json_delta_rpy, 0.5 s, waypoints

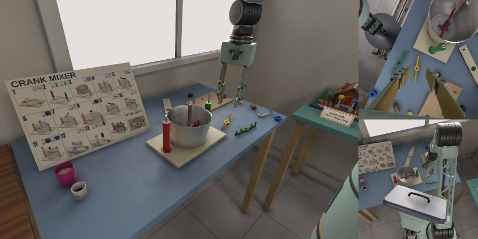R 618 70 126, -2 4 -100, 80 60 1, 57. Base. Camera -10 607 488, 78 -37 -51, -41 -91 3

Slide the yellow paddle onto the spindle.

{"arm": {"position": {"x": 0.7, "y": -11.7, "z": -78.3}, "rotation": {"roll": -2.0, "pitch": -1.2, "yaw": 0.7}}}
